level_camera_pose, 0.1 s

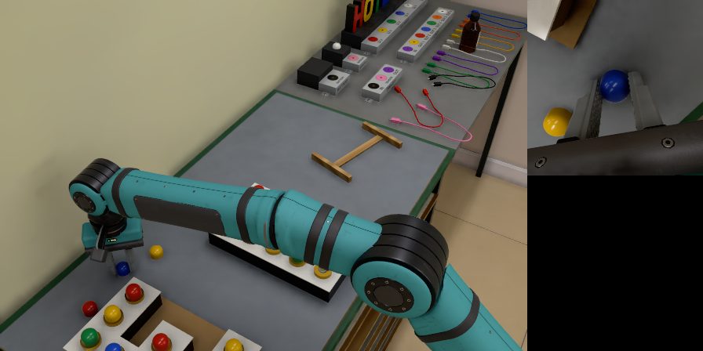R -310 900 748, 0 100 0, -98 0 -21, 28. Camera 927, -1 66 75, 100 2 0
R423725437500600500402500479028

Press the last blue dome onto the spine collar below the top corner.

R423725437500600500402500479015
